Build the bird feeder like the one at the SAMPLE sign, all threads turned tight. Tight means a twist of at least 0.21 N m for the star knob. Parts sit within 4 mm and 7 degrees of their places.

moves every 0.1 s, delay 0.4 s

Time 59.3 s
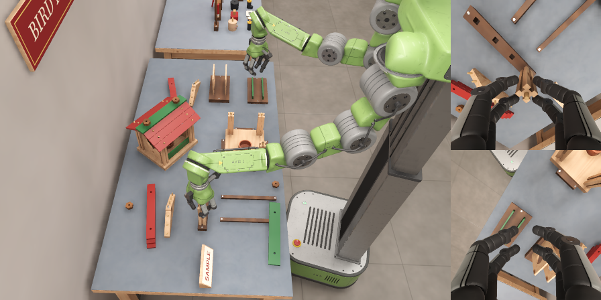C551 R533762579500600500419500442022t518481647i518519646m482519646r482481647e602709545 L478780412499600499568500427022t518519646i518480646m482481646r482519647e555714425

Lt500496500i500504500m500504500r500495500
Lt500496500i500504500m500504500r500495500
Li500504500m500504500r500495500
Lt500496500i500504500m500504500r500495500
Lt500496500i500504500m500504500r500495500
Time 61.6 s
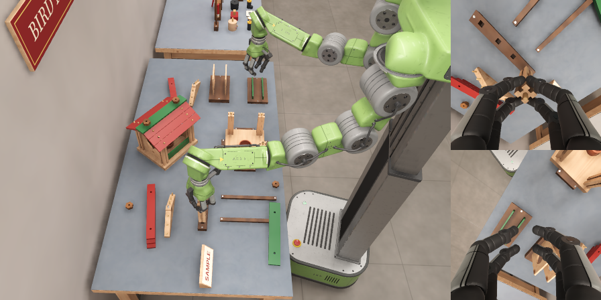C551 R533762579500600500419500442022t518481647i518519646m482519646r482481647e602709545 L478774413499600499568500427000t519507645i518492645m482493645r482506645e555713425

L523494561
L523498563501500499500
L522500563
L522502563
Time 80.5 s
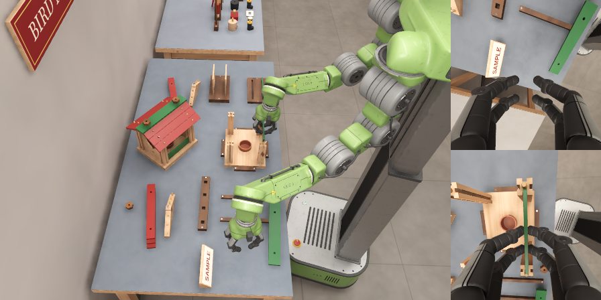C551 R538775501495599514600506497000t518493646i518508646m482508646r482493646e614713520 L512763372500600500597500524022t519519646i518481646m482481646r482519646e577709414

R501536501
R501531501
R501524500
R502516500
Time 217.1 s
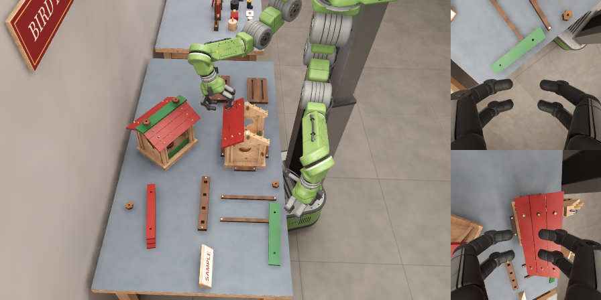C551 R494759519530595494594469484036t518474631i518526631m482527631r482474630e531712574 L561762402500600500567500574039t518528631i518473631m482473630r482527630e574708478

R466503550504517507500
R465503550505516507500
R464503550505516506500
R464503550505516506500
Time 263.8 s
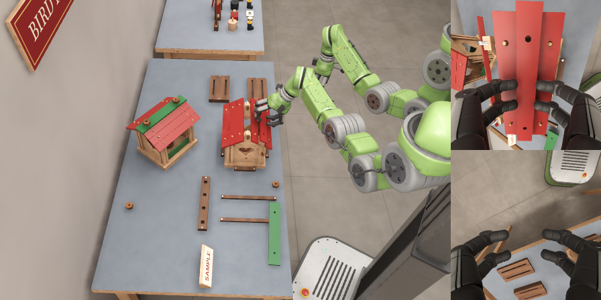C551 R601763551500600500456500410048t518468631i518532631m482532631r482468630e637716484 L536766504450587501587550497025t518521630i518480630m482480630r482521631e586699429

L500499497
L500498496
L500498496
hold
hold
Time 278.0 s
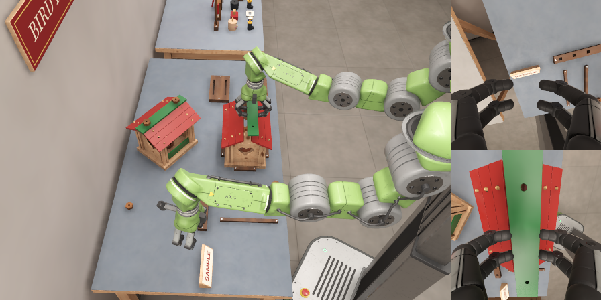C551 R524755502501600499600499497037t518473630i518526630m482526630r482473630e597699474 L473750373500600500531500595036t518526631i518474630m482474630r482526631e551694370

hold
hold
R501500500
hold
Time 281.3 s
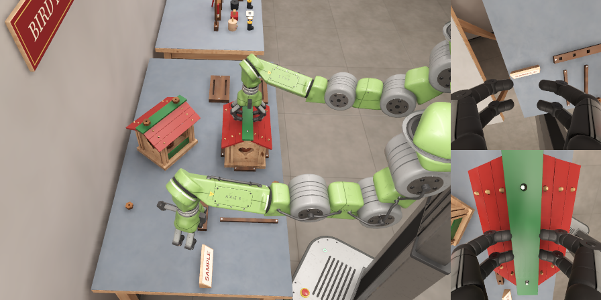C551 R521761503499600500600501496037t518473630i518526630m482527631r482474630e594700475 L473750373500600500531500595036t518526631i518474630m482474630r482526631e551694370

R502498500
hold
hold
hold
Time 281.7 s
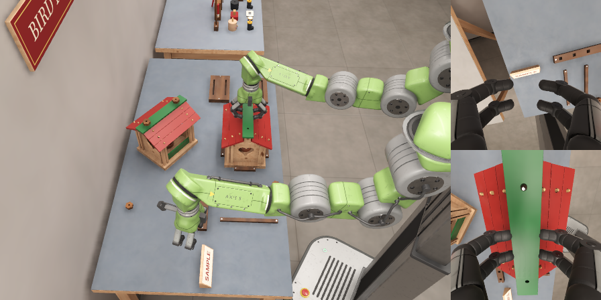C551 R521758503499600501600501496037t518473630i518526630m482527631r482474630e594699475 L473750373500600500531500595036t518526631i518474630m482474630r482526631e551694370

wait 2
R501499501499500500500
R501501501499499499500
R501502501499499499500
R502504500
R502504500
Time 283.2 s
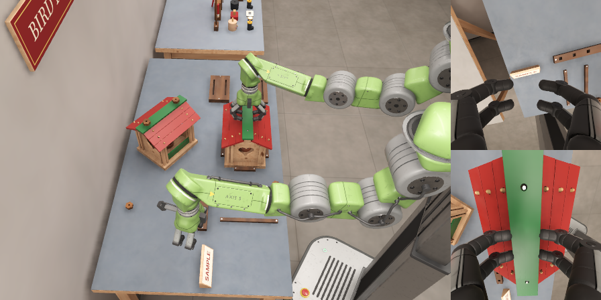C551 R521762503500600499600500497037t518473630i518526630m482526630r482474630e593699476 L473750373500600500531500595036t518526631i518474630m482474630r482526631e551694370

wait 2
Rt500503499i500495498m500495498r500505498
R502500500500501500500t500499500i500499500m500499500r500501500
Ri500501500m500501500r500499500
R502500500500500500500t500498500i500501500m500501500r500499500
Rt500498500i500502500m500502500r500498500
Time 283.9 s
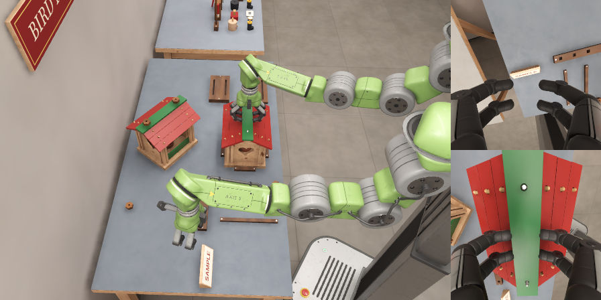C551 R521763503500600499600500497037t518473630i518526630m482526630r482474630e593700476 L473750373500600500531500595036t518526631i518474630m482474630r482526631e551694370

Rt500497500i500503500m500503500r500497500
Rt500497500i500504500m500503500r500496500
Ri500503500r500498500
hold
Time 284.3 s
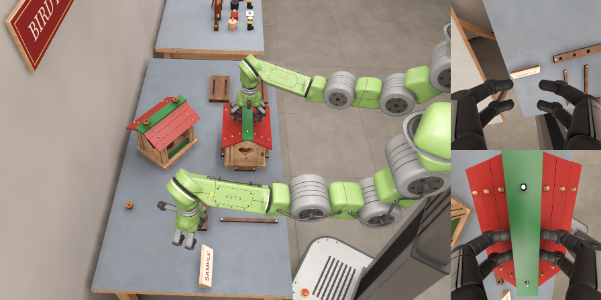C551 R521763503500600499600500496041t518471630i518528630m482528631r482472630e593700476 L473750373500600500531500595036t518526631i518474630m482474630r482526631e551694370

Rt500500501m500501500 Lt500505506i500494506m500494506r500506506
Rt500500501r500499501 Lt500517513i500480514m500480514r500520514
Lt500533516i500463516m500464516r500537516
Lt500539510i500460510m500461510r500540510
Lt500529503
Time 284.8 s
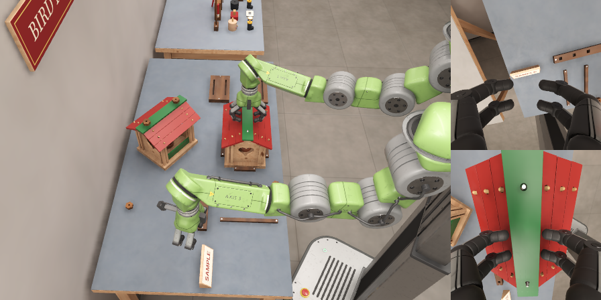C551 R521763503500600499600500496047t518468630i518532630m482531631r482469630e593700476 L473750373500600500531500595036t518526631i518474630m482474630r482526631e551694370

Lt500515499m500487499r500512499
Li500497499r500503499
Lt500502499
Lt500497500i500502500m500502500r500498500
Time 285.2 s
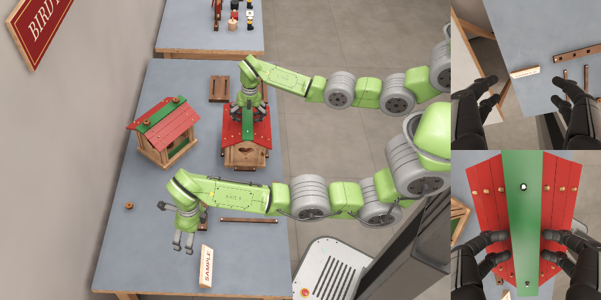C551 R521763503500600499600500496048t518468631i518532630m482532631r482468631e593700476 L473750373500600500531500595104t518559648i518438648m482439648r482562648e551694370

R502497500 Lt500491500i500508500m500508500r500492500
R502494500 Lt500488500i500512500m500511500r500489500
R502491500 Lt500490499i500511499m500511499r500490499
R502489500 Lt500493499i500510499m500510499r500490499
R502490501 Lt500495500i500511500m500511500r500489500
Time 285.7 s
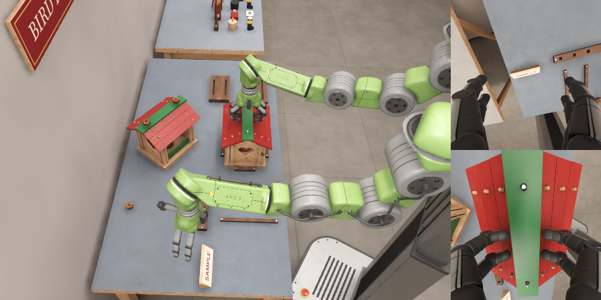C551 R521763503500600499600500496048t518468631i518532630m482532631r482468631e593700476 L473750373500600500531500595126t518571647i518428647m482428647r482572647e551694370

R502493501 Lt500495500i500512500m500512500r500488500
R502496500 Lt500494500i500513500m500512500r500488500
Lt500493500i500512500m500512500r500489500
Lt500492500i500512500m500512500r500488500
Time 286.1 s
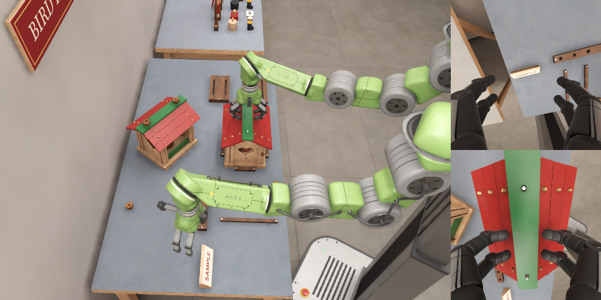C551 R521759503500600500600500496048t518468631i518532630m482532631r482468631e593699475 L473750373500600500531500595100t518559646i518442646m482442646r482558647e551694370

Lt500492500i500512500m500512500r500488500
Lt500491500i500512500m500512500r500488500
Lt500491500i500512500m500512500r500488500
Rt500497503i500503503m500503503r500498503 Lt500490500i500505500m500505500r500490500
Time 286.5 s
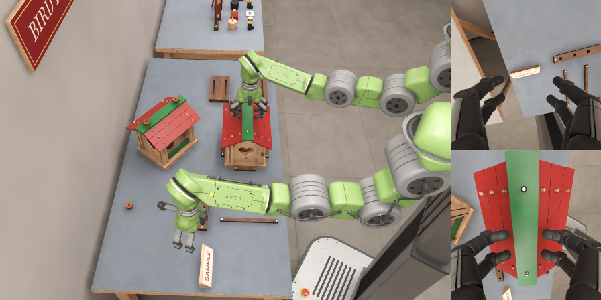C551 R521758503500600500600500496048t518468631i518532630m482532631r482468631e593698476 L473750373500600500531500595078t518551647i518457646m482457647r482544647e551694370

Rt500489510i500513511m500514511r500487511 Lt500488500i500505500m500505500r500495500
Rt500475516i500529516m500529516r500472516 Lt500488500i500503500m500504500r500496500
Rt500468513i500536512m500535512r500464512 Lt500499499i500504499m500504499r500496499
Rt500473506i500524506m500523506r500476506 Lt500498500i500507499m500508499r500493499
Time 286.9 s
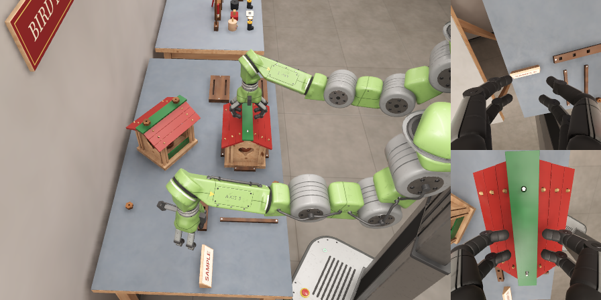C551 R521758503500600499600500496048t518468631i518532630m482532631r482468631e593698476 L473750373500600500531500595053t518540647i518471647m482470647r482530647e551694370

Rt500484500i500514500m500514500r500486500 Lt500499500
Rt500492499 Lr500496499
Rt500496499 Lt500497499
Rt500500499i500499500m500499500r500500499 Lt500498500i500496501m500495501r500505501
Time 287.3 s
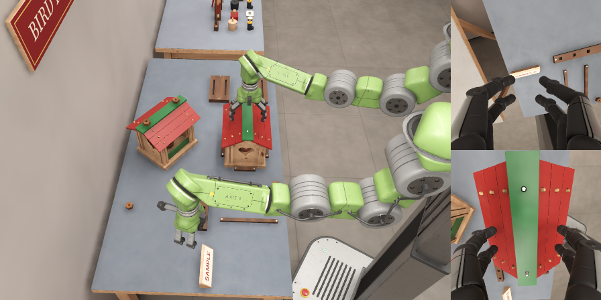C551 R521758503500600499600500496111t519438648i518566647m482565647r482434647e593698476 L473750373500600500531500595039t518530646i518475646m482475646r482524646e551694370

R502497500t500511500i500493500m500493500r500506500 Lt500497500i500495501
R502494498500499500500t500513500i500488500m500488500r500512500
R504490494500497500500t500511500i500488500m500489500r500512500
R507487488500495500500t500507500i500489500m500489500r500511500
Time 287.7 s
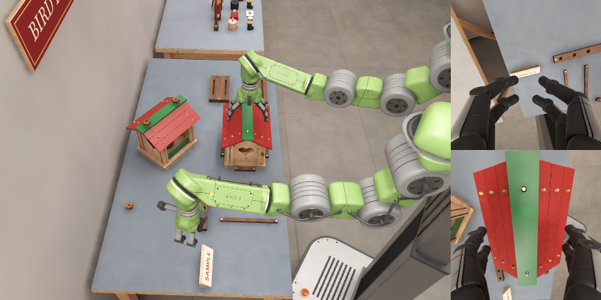C551 R521758503500600499600500496126t519426647i518573646m482573647r482427647e593698476 L473750373500600500531500595031t518527646i518480646m482481646r482520645e551694370

R512486480500491500500t500505500i500489500m500489500r500511500
R515487472500487500500t500504500i500488500m500489500r500511500
R518489467500481500500t500505500i500489500m500489500r500511500
R521492464499476500500t500507500i500488500m500489500r500511500
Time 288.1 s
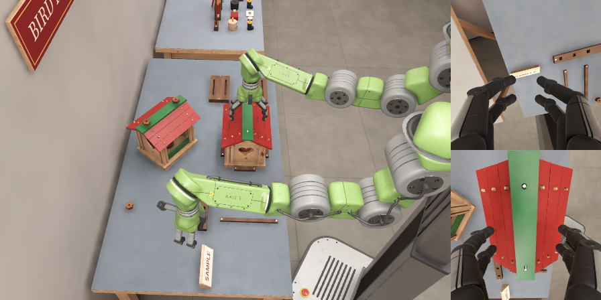C551 R522755502500600500600500499104t519440647i518561647m482561647r482439647e594698475 L473750373500600500531500595034t518525646i518475647m482476647r482525647e551694370

R524495463499473499500t500508500i500488500m500489500r500511500
R525498463500471499500t500508500i500488500m500488500r500511500
R526500464500469500500t500508500i500488500m500488500r500512500
R528502465499468499500t500509500i500488500m500488500r500512500e527500484
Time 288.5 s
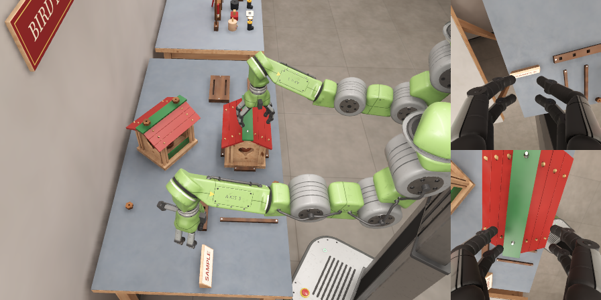C551 R528750489499600500597500523085t519446647i518547647m482548647r482452647e600700468 L473750373500600500531500595034t518525646i518475647m482475647r482525647e551694370

R530505467499469499500t500509500i500495500m500489500r500511500
R530510469500472500500t500511500i500495500m500494500r500506500
R529517472500476500500t500512500i500496500m500496500r500504500
R525521477499480499500t500501499i500496499m500497499r500503499
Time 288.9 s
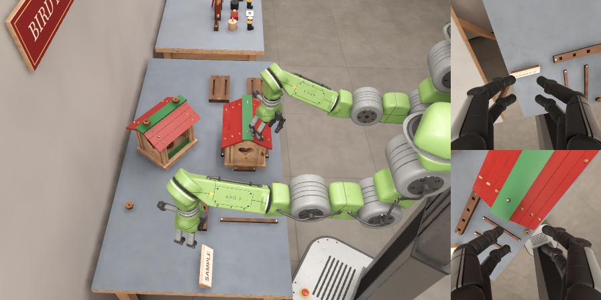C551 R538749473499600500578500563060t518457647i518533647m482534647r482465647e611703460 L473750373500600500531500595034t518525646i518475647m482475647r482525647e551694370

R520528483499486499500t500504499i500490498m500491498r500509498
R515534488499492500500t500504500i500499500m500499500r500501500
R510539493500495500500t500505499i500497499m500497499r500503499
R506542497t500500501i500504501m500504501r500497501
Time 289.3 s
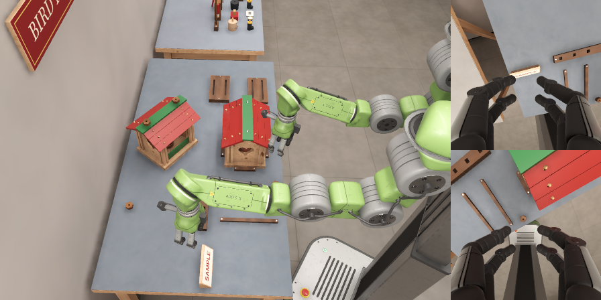C551 R550754459499600500548500588040t518470647i518527647m482526647r482474647e625705454 L474750373500600500531500595034t518525646i518475647m482475647r482525647e551694370

R503543498t500502500
R502543499i500503501r500497501
R502542500
R501540501
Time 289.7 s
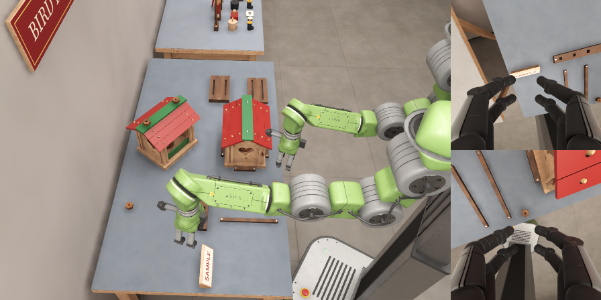C551 R555770455500600500536500593033t518473646i518522646m482522646r482478646e632712452 L473750373500600500531500595034t518525646i518475647m482475647r482525647e551694370

R501534501
R502528500
R501520500
R501512500
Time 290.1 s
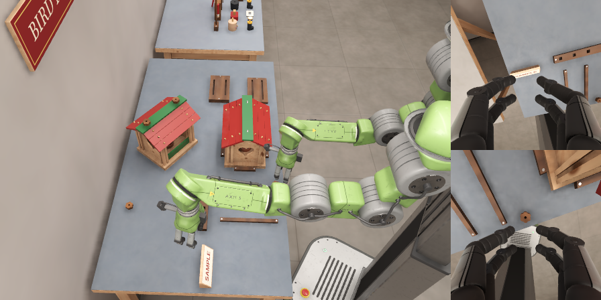C551 R555789454501600500536500593034t518475646i518525647m482525647r482475647e632719452 L473750373500600500531500595034t518525646i518475647m482475647r482525647e551694370

hold
hold
R501499501
hold
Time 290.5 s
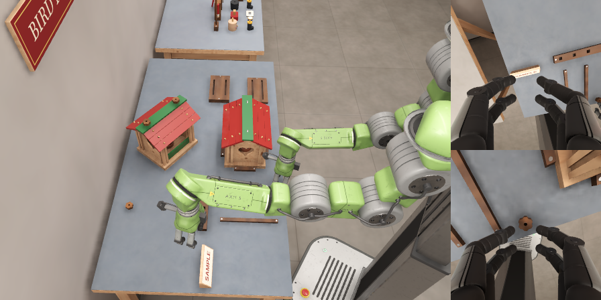C551 R555801454501600500536500593034t518475646i518525647m482525647r482475647e631722452 L473750373500600500531500595034t518525646i518475647m482475647r482525647e551694370

hold
hold
hold
hold
hold
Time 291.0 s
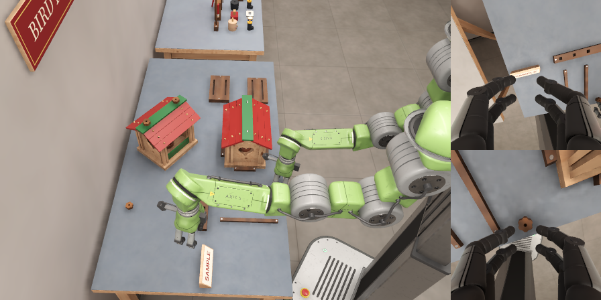C551 R555801454500600500536500593034t518475646i518525647m482525647r482475647e631723452 L473750373500600500531500595034t518525646i518475647m482475647r482525647e551694370

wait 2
R501503500e499508500
R501507500e499508500
R501511500
R500512500
R502512501
R501508501
R501504500
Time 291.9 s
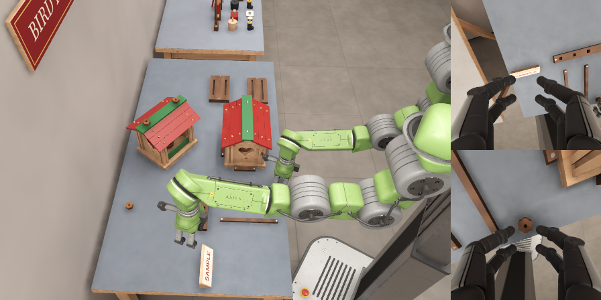C551 R555803454500600500536500593034t518475646i518525647m482525647r482475647e631725452 L474750373500600500531500595034t518525646i518475647m482475647r482525647e551695370

hold
hold
hold
Rt500505500i500495500m500495500r500505500
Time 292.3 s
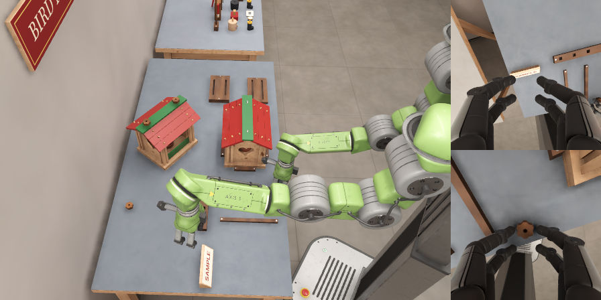C551 R555808454500600500536500593034t518475646i518525647m482525647r482475647e630726452 L473750373500600500531500595034t518525646i518475647m482475647r482525647e551695370

Rt500510500
Rt500504500i500495500m500495500r500506500
Rt500505500i500495500m500495500r500506500
Rt500499500i500499500m500495500r500505500
Rt500506498i500492497m500493497r500507497
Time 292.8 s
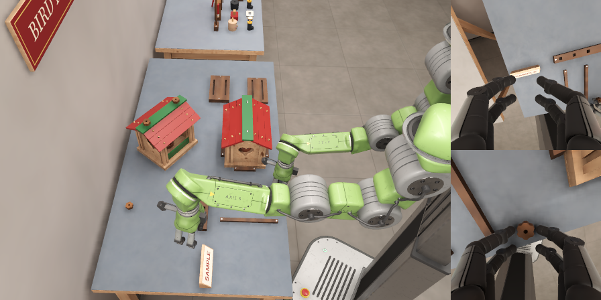C551 R555808454500600500536500593032t518476646i518524647m482524647r482476647e630726452 L473750373500600500531500595034t518525646i518475647m482475647r482525647e551695370

Rt500515494i500479491m500481491r500519491
Rt500523489i500468484m500472485r500528484
Rr500523488
Rt500522490m500483491r500517491
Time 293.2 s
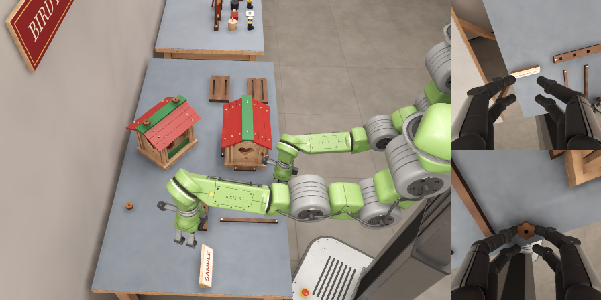C551 R555808454500600500536500593023t518481647i518521647m482518647r482483647e630726452 L473750373500600500531500595034t518525646i518475647m482475647r482525647e551695370

Rt500521491i500470486m500485492r500516492
Rm500485493r500515493
Rt500519492i500471487m500486493
R502497500i500472488m500487494r500513493
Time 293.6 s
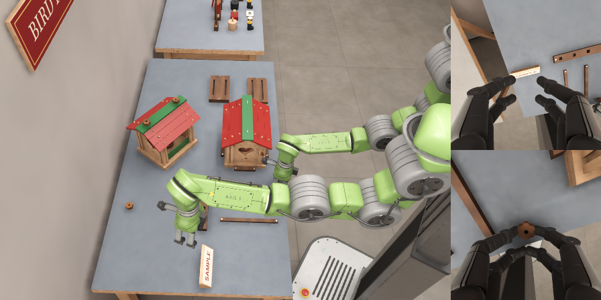C551 R555808454500600500536500593019t518483646i518519646m482505641r482495641e630726452 L473750373500600500531500595034t518525646i518475647m482475647r482525647e551695370

R502493500t500518493i500473489m500488494r500512494
R501484501t500517493i500475490m500489495r500511495
R500473501r500510495
R501460501t500516494i500477491m500491496r500509496
R501450500500501500500t500515494i500478491m500492496r500508496
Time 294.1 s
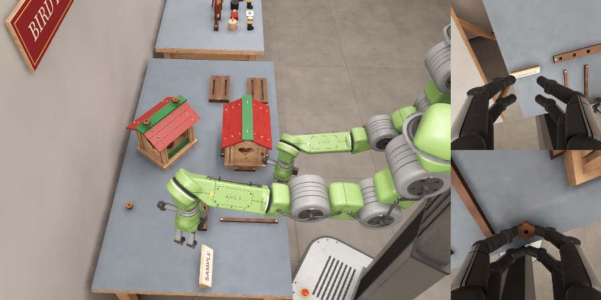C551 R555808454500600500537500593019t518483646i518519646m482506642r482495642e630726452 L473750373500600500531500595034t518525646i518475647m482475647r482525647e551695370

R501443501i500479492m500492497
R500441502500502499500t500514494i500480492m500493497r500506497
R495440505500503499500t500513495i500480493m500494498
R490442509500503499500i500481493r500505498
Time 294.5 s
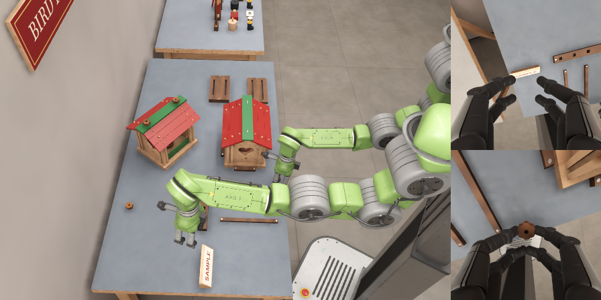C551 R555797454500600500536500593020t518483646i518519646m482506642r482495642e632723452 L473750373500600500531500595034t518525646i518475647m482475647r482525647e551695370

R482448516500503499500m500495498
R474456524500505499500t500512495i500482493r500505498
R467464530500506500500r500504498
R461473534500506500500i500483494m500496498
